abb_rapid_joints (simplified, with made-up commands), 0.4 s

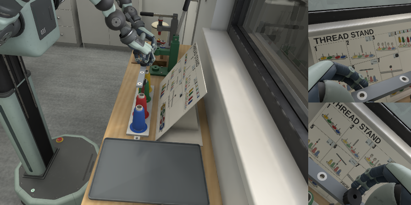R joints 139 -1 42 113 35 8 25, 496 -1 1007, 0 17 -98, 100 -6 -1, 25, tips 12 21 104, 21 58 105, 5 59 105, -8 34 51. L joints 129 51 24 120 -4 8 -19, 498 134 991, -1 -71 -70, -100 1 1, 22, tips 12 -22 104, 20 -57 105, 6 -57 105, -8 -34 55. Torso joints 755. Base. Camera 559 -787 1430, -1 78 -62, 100 6 7
T_ROB_R: MoveAbsJ [139.3,-1.5,41.5,113.4,34.7,7.8,25.0], v10, fine, tool0;
T_ROB_R: g_MoveTo 24.6;
T_ROB_R: Set_thumb [12.4,21.4,103.8];
T_ROB_R: Set_index [20.8,58.5,104.8];
T_ROB_R: Set_middle [5.2,58.8,104.7];
T_ROB_R: Set_ring [-8.1,33.8,50.7];
T_ROB_L: MoveAbsJ [129.1,50.6,24.1,120.3,-4.2,8.3,-18.8], v10, fine, tool0;
T_ROB_L: g_MoveTo 21.6;
T_ROB_L: Set_thumb [12.2,-22.5,104.3];
T_ROB_L: Set_index [20.0,-56.8,104.9];
T_ROB_L: Set_middle [5.8,-56.5,105.0];
T_ROB_L: Set_ring [-8.3,-33.9,55.1];
Set_torso [754.8];
Set_base [0.0,0.0,0.0];

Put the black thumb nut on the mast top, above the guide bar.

T_ROB_R: MoveAbsJ [132.7,13.8,33.6,104.6,3.0,-11.1,-37.4], v200, fine, tool0;
T_ROB_R: g_MoveTo 38.5;
T_ROB_R: Set_thumb [12.4,14.4,103.8];
T_ROB_R: Set_index [19.6,64.5,105.1];
T_ROB_R: Set_middle [5.2,65.8,104.7];
T_ROB_R: Set_ring [-8.1,33.7,55.0];
T_ROB_L: MoveAbsJ [129.3,50.9,23.9,120.2,-4.2,8.0,-18.9], v10, fine, tool0;
T_ROB_L: g_MoveTo 21.4;
T_ROB_L: Set_thumb [12.0,-22.6,104.2];
T_ROB_L: Set_index [19.9,-56.2,105.7];
T_ROB_L: Set_ring [-8.3,-34.0,55.7];
Set_torso [754.0];
Set_base [0.0,0.1,0.0];
